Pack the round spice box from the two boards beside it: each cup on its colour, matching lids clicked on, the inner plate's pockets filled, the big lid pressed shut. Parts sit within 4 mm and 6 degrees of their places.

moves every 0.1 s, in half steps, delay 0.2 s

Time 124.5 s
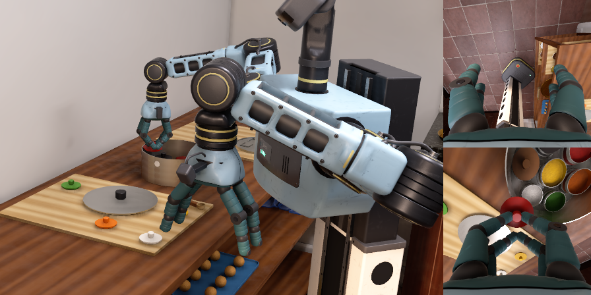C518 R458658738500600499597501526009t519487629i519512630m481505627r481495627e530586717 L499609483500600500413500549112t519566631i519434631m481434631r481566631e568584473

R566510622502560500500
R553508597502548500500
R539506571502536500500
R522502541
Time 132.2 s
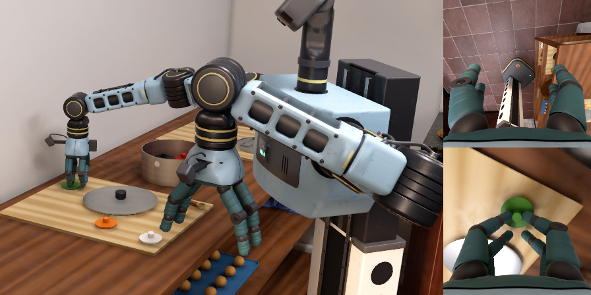C518 R404683717500600500499500600014t519485631i519515631m481515631r481486631e477607702 L499609483500600500413500549112t519566631i519434631m481434631r481566631e569584473

Rm500477486r500523486
R502496500t500519491i500472485m500480488
R504492497r500520488
R507478495500492500500m500481489
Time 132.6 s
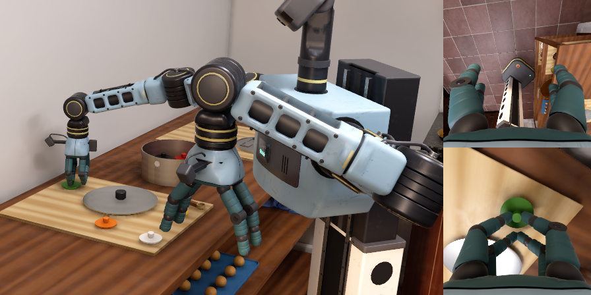C518 R404683717500600500499500600009t519487630i519513630m481505627r481495627e477607702 L499609483500600500413500549112t519566631i519434631m481434631r481566631e569584473

R514464488500480500500t500518492
R525458474500458500500
R537458462500438500500
R546460453500420500500t499517492i500473486m500482489r500519489
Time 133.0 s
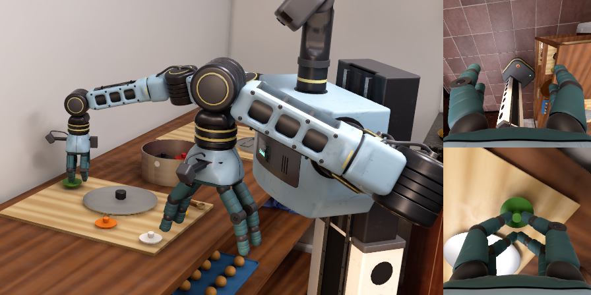C518 R405679715500600500492500600009t519487630i519513630m481505627r481495627e478605703 L499609483500600500413500549112t519566631i519434631m481434631r481566631e569584473

R553460448500410498500i500474486r500518489
R555460446500404498500m500482490
R555462446500404498500
R554462444498402498500
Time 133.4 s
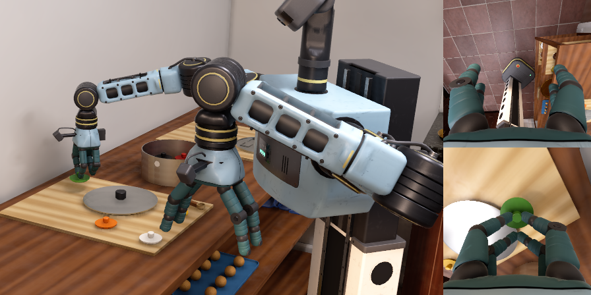C518 R413673708499600501448499586009t518487630i519513630m481505627r481495627e487601709 L499609483500600500413500549112t519566631i519434631m481434631r481566631e569584473

R556462443498404498500e541488518 Le498498500
R556462443498404498500t501516493i500475487m500483490r500517490
R554462444500404498500
R553464448499408496500
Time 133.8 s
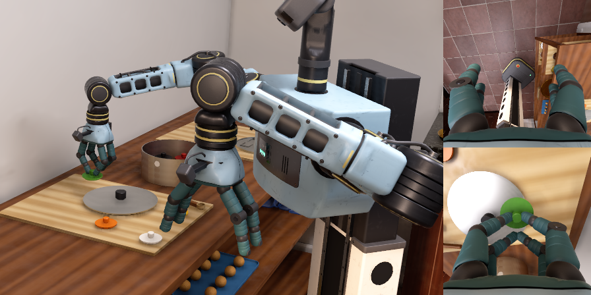C518 R422666698499600501410499544009t518487630i519513630m481505627r481495627e495596713 L499609483500600500413500549112t519566631i519434631m481434631r481566631e569584473

R547468451499414496500
R539474460500430498500
R530480471498448498500
R518488483498470498500
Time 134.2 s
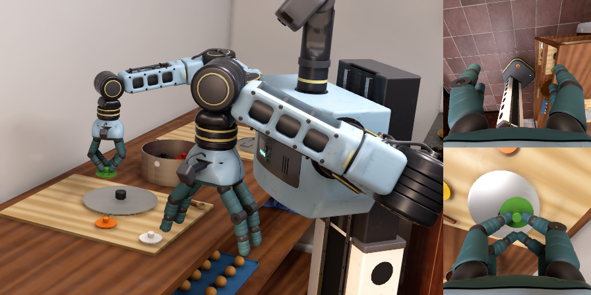C518 R430660689499600501400499493009t519487630i519513630m481505627r481495627e501595716 L499609483500600500413500549112t519566631i519434631m481434631r481566631e569584473

hold
R504498497
hold
hold
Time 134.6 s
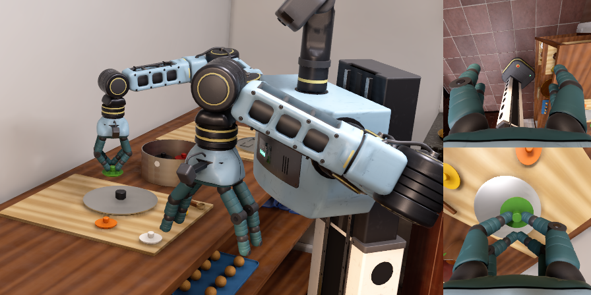C518 R433659687500600500403500475009t519487630i519513630m481505627r481495627e503594716 L499609483500600500413500549112t519566631i519434631m481434631r481566631e569584473

B498498500
B491492498
B482484496
B472477493
B464470491
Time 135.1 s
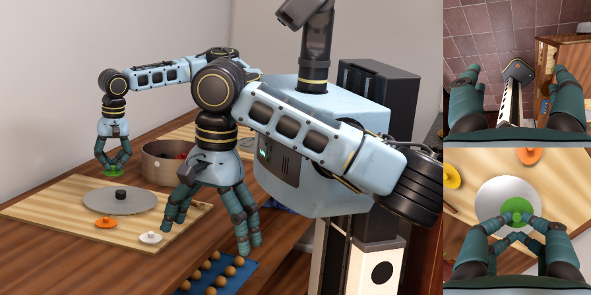C518 R434659688500600500403500475009t519487630i519513630m481505627r481495627e504594718 L499610484500600501413500549112t519566631i519434631m481434631r481566631e569584475

B458464490
B454460489
B451458488
B451458488
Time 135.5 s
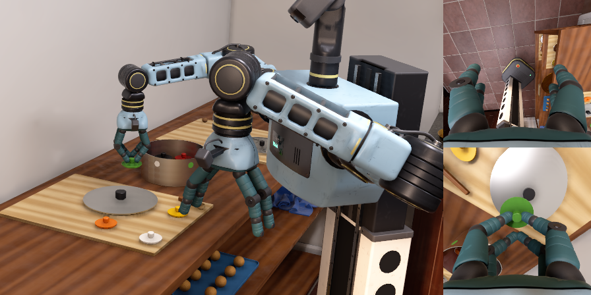C518 R445658708500600500403500478009t519487630i519513630m481505627r481495627e516594736 L506609503500600500414500551112t519566631i519434631m481434631r481566631e575584492

B453460489
B457463490
B462468491
B469474492
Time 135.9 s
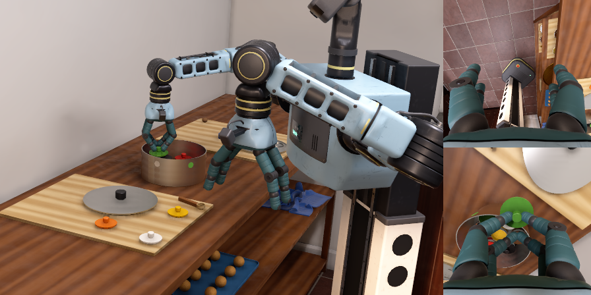C518 R462659737500600500402500481009t519487630i519513630m481505627r481495627e533594762 L515609530500600500416500554112t519566631i519434631m481434631r481566631e584584515

B478481494
B488490497
hold
R497498492502500500500
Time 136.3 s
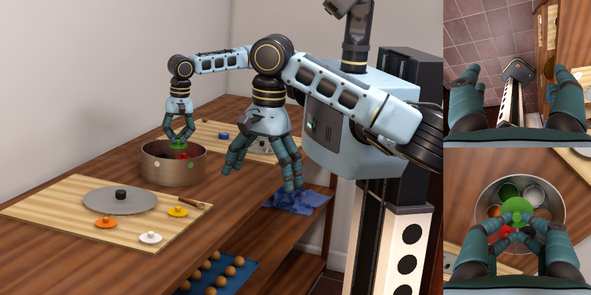C518 R473659756500600500401500483009t519487630i519513630m481505627r481495627e545594778 L522609547500600500417500556112t519566631i519434631m481434631r481566631e590584531

hold
R502500502
hold
hold
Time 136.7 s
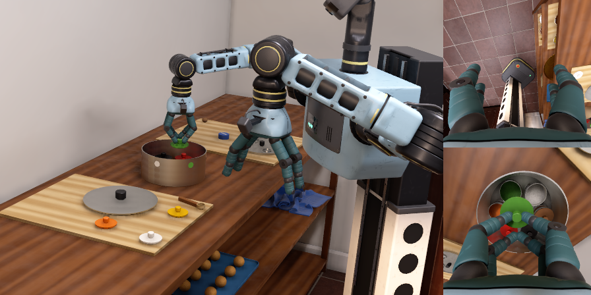C518 R473659755500600500401500484009t519487630i519513630m481505627r481495627e546594779 L522610547500600500417500556112t519566631i519434631m481434631r481566631e591584532

hold
hold
hold
R502498500
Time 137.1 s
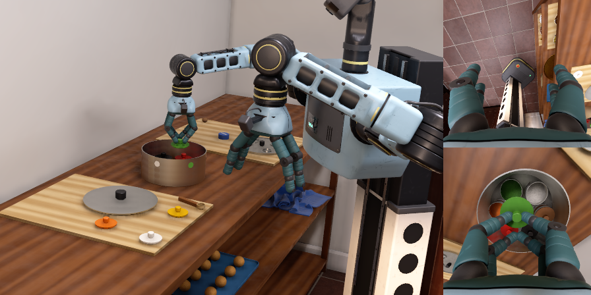C518 R474659756500600500401500484009t519487630i519513630m481505627r481495627e546594779 L522609548500600500417500556112t519566631i519434631m481434631r481566631e591584532

hold
hold
R505490495500494500500
R509484491500486500500
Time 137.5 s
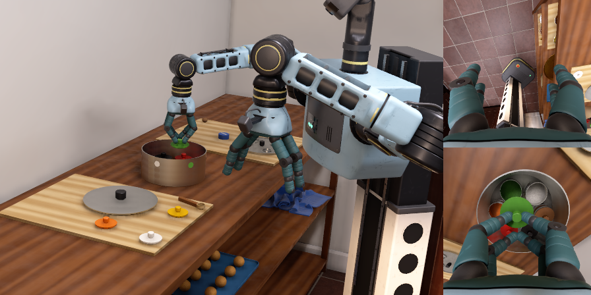C518 R474659756500600500401500484009t519487630i519513630m481505627r481495627e546594779 L522609548500600500417500556112t519566631i519434631m481434631r481566631e591584532

R514492482500474500500
R517508475500466500500
R516518473498464500500
R515520478498470500500
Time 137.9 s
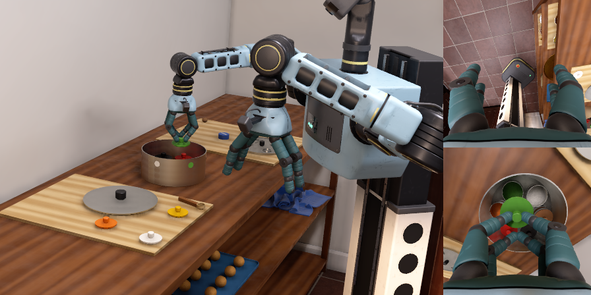C518 R475657755500600500403500477009t519487630i519513630m481505627r481495627e547594779 L522609548500600500417500556112t519566631i519434631m481434631r481566631e591584532

R510512486500480500500
R507506495
hold
hold
